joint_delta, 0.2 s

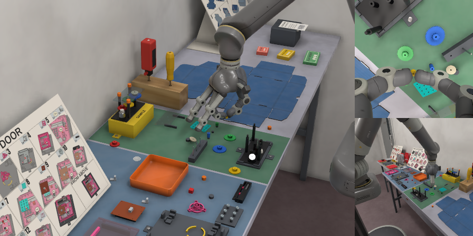R joints 43 33 36 112 -42 50 -57, 549 -118 87, 1 0 -100, 59 81 0, 2, tips 0 -14 158, 30 114 166, 0 11 160, -30 113 166. Torso joints 732. Base. Camera -36 1360 1002, 39 -77 -50, -89 -46 1

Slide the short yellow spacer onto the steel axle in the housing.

R532425526601543464516498t500503498i500492505m500495497r500493504 B500500500
